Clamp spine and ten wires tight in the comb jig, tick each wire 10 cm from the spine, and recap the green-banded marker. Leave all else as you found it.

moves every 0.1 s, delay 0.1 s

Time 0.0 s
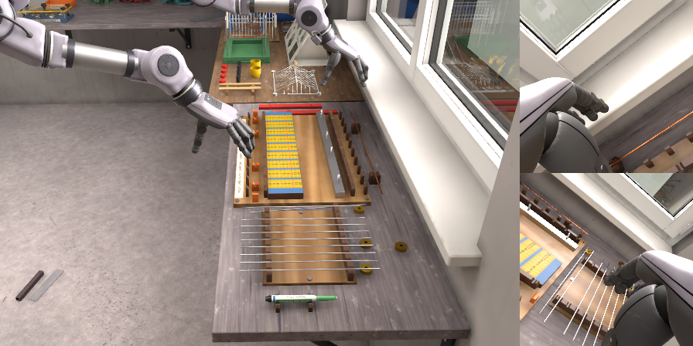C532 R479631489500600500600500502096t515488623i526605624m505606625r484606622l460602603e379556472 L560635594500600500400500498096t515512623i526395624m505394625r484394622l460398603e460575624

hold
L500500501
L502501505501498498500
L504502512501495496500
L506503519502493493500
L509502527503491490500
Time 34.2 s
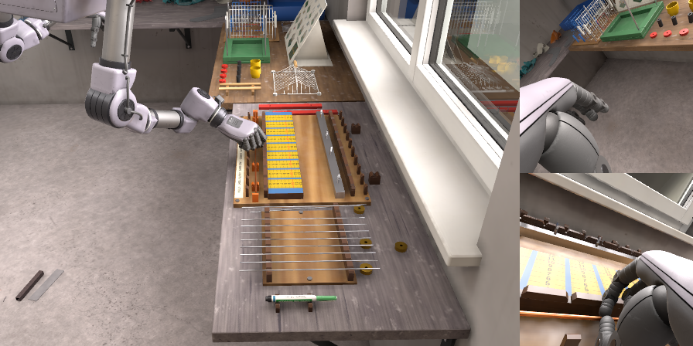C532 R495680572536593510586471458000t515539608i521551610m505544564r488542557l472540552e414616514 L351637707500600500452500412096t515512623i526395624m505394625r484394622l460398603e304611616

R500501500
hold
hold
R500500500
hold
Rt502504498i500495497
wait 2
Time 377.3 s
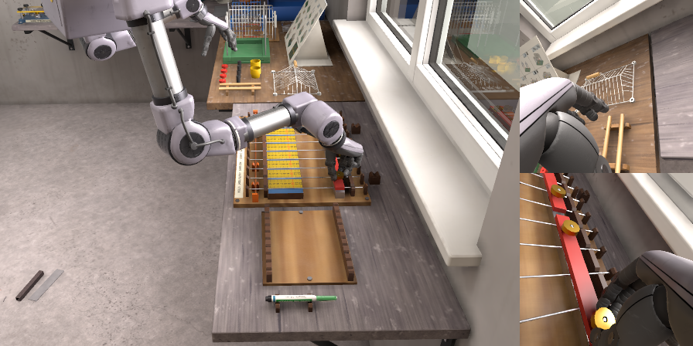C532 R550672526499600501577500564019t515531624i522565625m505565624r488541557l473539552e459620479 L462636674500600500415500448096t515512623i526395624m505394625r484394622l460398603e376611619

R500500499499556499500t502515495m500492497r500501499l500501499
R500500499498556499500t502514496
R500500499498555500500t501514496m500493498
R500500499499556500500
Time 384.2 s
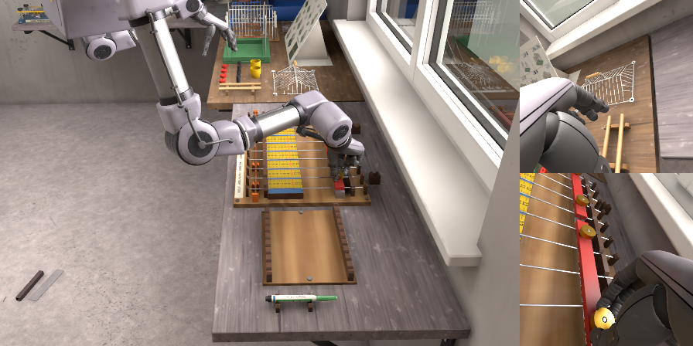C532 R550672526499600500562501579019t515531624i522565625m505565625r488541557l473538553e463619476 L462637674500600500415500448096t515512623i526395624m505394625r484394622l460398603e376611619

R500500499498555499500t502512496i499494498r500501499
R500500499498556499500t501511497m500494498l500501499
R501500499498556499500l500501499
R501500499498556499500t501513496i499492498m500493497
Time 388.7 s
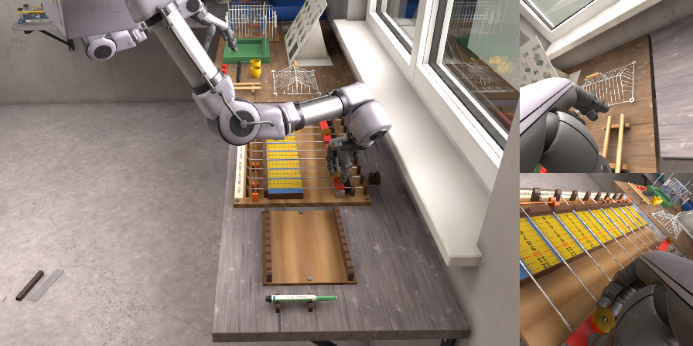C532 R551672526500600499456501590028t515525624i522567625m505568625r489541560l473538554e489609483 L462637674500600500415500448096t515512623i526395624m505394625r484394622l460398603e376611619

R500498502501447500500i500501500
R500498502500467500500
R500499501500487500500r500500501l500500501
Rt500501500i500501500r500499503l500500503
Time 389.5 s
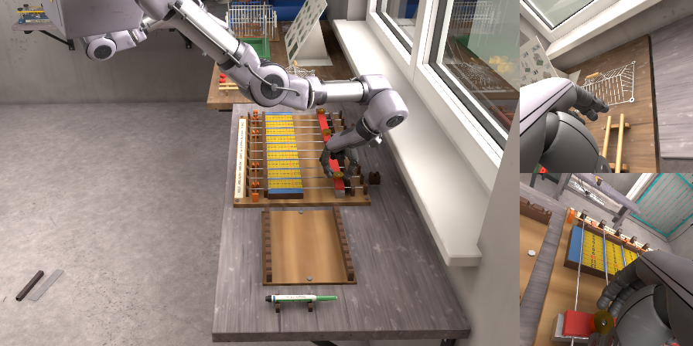C532 R551672526500600500408500538027t515525624i522568625m505568625r489540564l473538558e502598502 L462636674500600500415500448096t515512623i526395624m505394625r484394622l460398603e376611619

R500500500500504500500t500503500i500496500m500496500
R500500500500512500500t500503500i500496500
R500501500500522500500t500504500i500495500m500496500
R500501499500533500500t500499500i500499500m500501500
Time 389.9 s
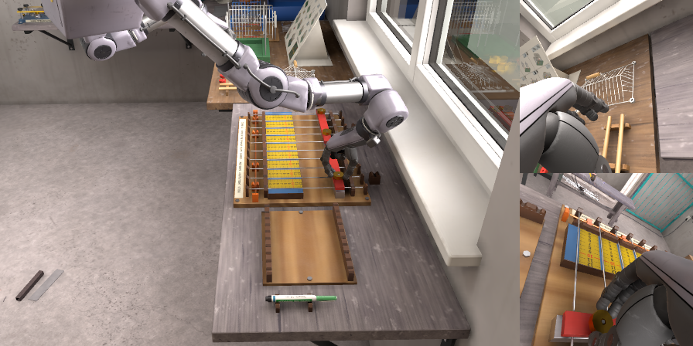C532 R551672526500600500411500546023t515527624i522565625m505565625r489540566l473538559e501600500 L462636674500600500415500448096t515512623i526395624m505394625r484394622l460398603e376611619

R500501499500543500500t502511497i500495498m500496498r500500499l500500499
R499501499500550500500t503523493i499489496m500491496r500500497l500500497
R499500500501551499500t504531488i499484494m500485494
R500499500501552499500r500500497
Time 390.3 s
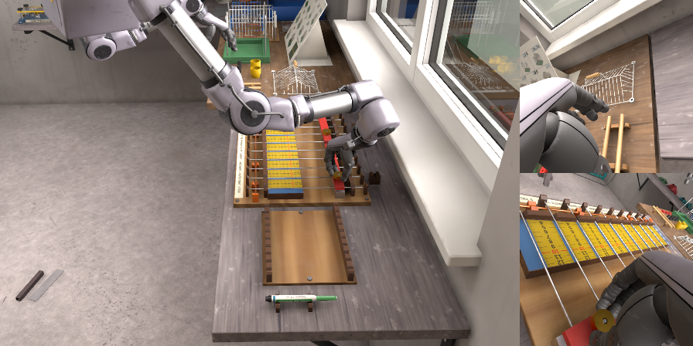C532 R550672526500600499452501588020t514529624i522564625m505564624r489540565l473538558e490609485 L462637674500600500415500448096t515512623i526395624m505394625r484394622l460398603e375611619

R500499500501552499500i499484495m500484494r500500497l500500498
R501500500501552499500m500484493l500500498
R501500500500552499500r500500497l500500498
R501500500500552499500r500500497l500501498
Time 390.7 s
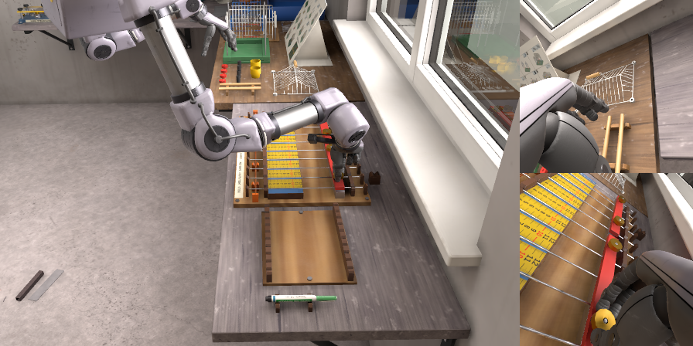C532 R550672526499600500527500596018t514530624i522563625m505564625r489540561l473538555e472616473 L462636674500600500415500448096t515512623i526395624m505394625r484394622l460398603e375611619

R501500499500551499500
R501499499500545499500r500501497l500501498
R501499499499537499500t504525490i499486495m500486494l500501498
R501499498499529500500t504527489i499485494m500485493
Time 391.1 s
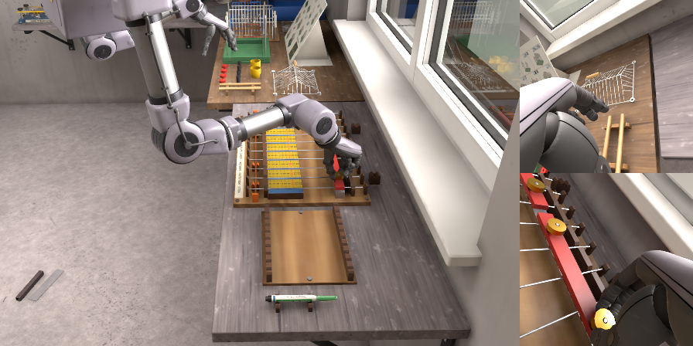C532 R550672527500600501585500553018t514531624i522563625m505564625r489540558l473539553e456620482 L462636674500600500415500448096t515512623i526395624m505394625r484394622l460398603e376611619

R501499498499527500500t504528489i499484494m500484493r500501499
R501500498499527500500r500502499l500501499
R500499498499527500500
R500499497499527500500
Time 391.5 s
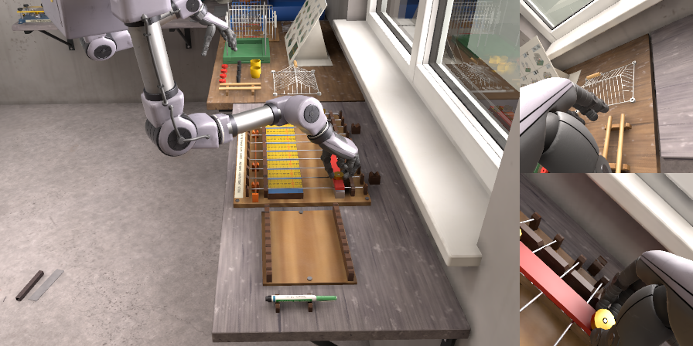C532 R550672527500600501599500513018t514530624i522563625m505564625r488542556l472540551e452621491 L462636674500600500415500448096t515512623i526395624m505394625r484394622l460398603e376611619

R500500497499527500500
R500499497499527500500
R500499497499527500500
R499500497499523500500
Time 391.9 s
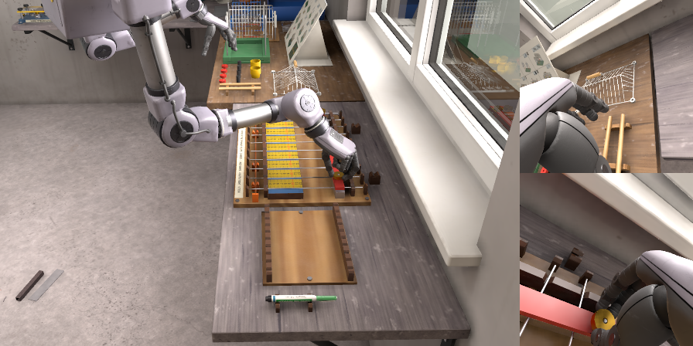C532 R551672527500600501597500474018t514530624i522563625m505564625r488543556l472541551e452620499 L462636674500600500415500448096t515512623i526395624m505394625r484394622l460398603e376611619

R499499496499517501500
R499499496499512501500t507529489i499485495
R499500496499510501500
R498500496499509501500
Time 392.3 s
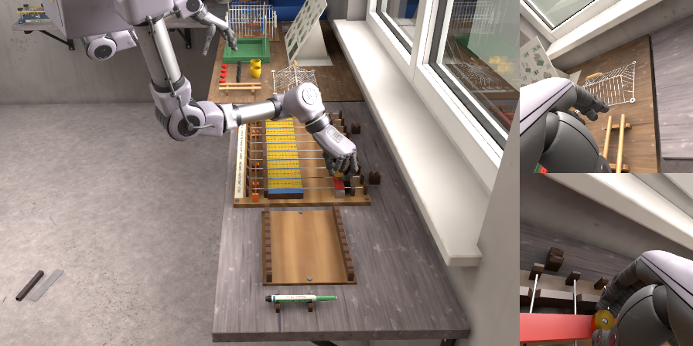C532 R551672527501600501586500450018t512530624i522562625m505565625r488543556l472541551e455618504 L462636674500600500415500448096t515512623i526395624m505394625r484394622l460398603e376611619

R498499496499509501500
R498500496499509501500t508529488m500483492
R499500498500499500500
hold
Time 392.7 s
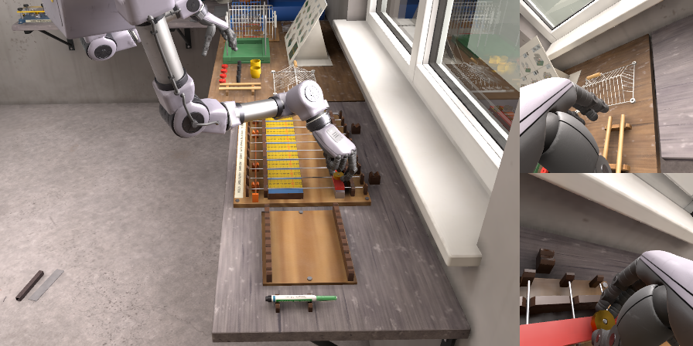C532 R551672527501600500579500439018t513530624i522562625m505565625r488543556l472541551e457618506 L462636674500600500415500448096t515512623i526395624m505394625r484394622l460398603e376611619

R499500498
hold
R499500498
hold
R499500498500504501500
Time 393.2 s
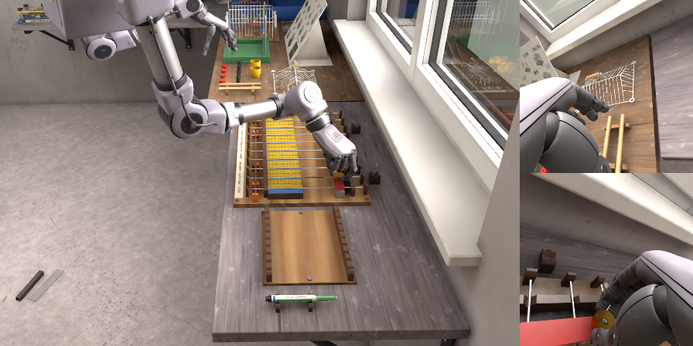C532 R551672527501600501582500443018t514530624i522562625m505564625r488543556l472541551e456618506 L462636674500600500415500448096t515512623i526395624m505394625r484394622l460398603e376611619

R499500498500507501500
R499500498499509500500
R499500498499510500500
R498500498500510501500
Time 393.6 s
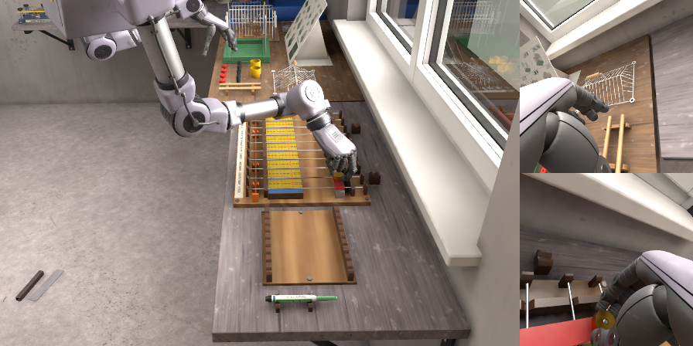C532 R551672527501600501577499436018t514530624i522562625m505565625r488543556l472541551e458617507 L462636674500600500415500448096t515512623i526395624m505394625r484394622l460398603e376611619

R498500498500510501500
R498500498500508501500
R498500498500506501500
R498500498499505501500
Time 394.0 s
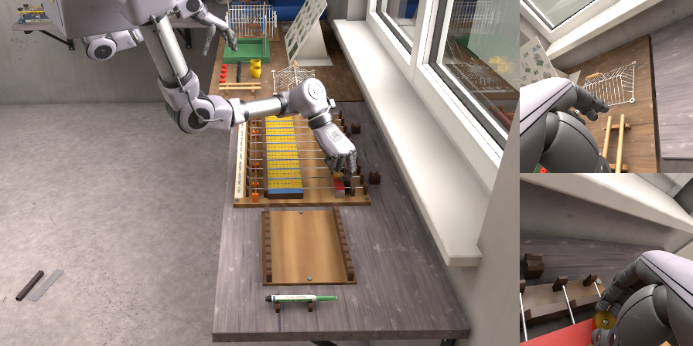C532 R551672527501600501569500427018t513531624i522561625m505565625r488543556l472541551e460617509 L462636674500600500415500448096t515512623i526395624m505394625r484394622l460398603e376611619

R498500498499504501500t509529488i499487495m500482492
R498500498500504501500
R498500498500504501500
R498500498500504501500
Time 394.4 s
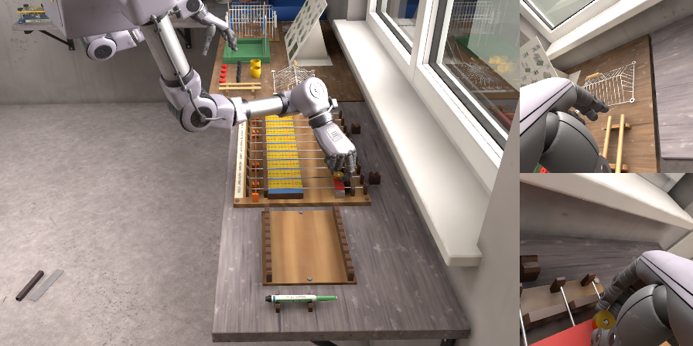C532 R551672527501600501565500424018t514530624i522561625m505565625r488543556l472541551e461616510 L462636674500600500415500448096t515512623i526395624m505394625r484394622l460398603e376611619

R497500498500504501500
R497500498500504501500
R497500498499504501500
R497500498499504501500
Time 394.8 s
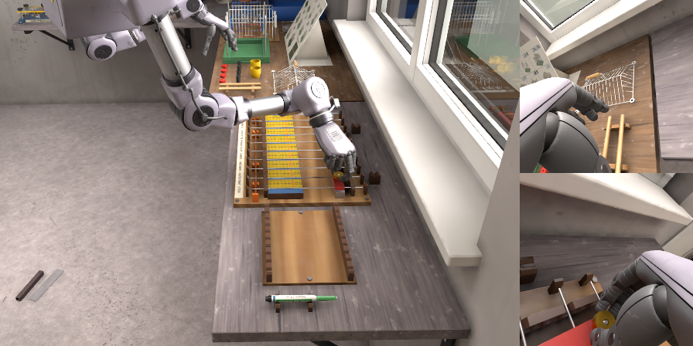C532 R552672527501600501561500421018t515530624i522561625m505565625r488543556l472541551e462616511 L462636674500600500415500448096t515512623i526395624m505394625r484394622l460398603e376611619

R499500499500500500500
hold
hold
hold
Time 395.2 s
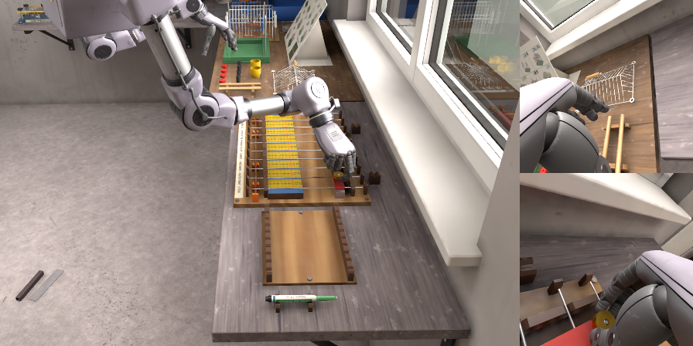C532 R552672527502600501561499421018t515530624i522561625m505565625r488543556l472541551e462616511 L462636674500600500415500448096t515512623i526395624m505394625r484394622l460398603e376611619

hold
Rt506527490i499488496
Rt503514496i500494498m500491497
Rt501500500i500501500m500499500
Rt500499500m500501500
Ri500501500
Rt501500500m500501500
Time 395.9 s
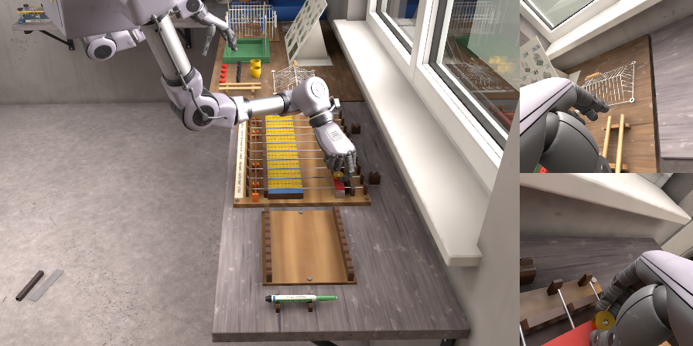C532 R552672527502600500561499421021t514528624i522563625m505566626r488543556l472541551e462616511 L462636674500600500415500448096t515512623i526395624m505394625r484394622l460398603e376611619

R499501500t501499500i500501500m500501500
Rt501495500i501506500m500505500r500500501l500500501
Rt500494500i501508500m500506500r500499505l500499504
Rt500496500i501508500m500504500l501497505
Ri500503500m500501500r500499505l501498506
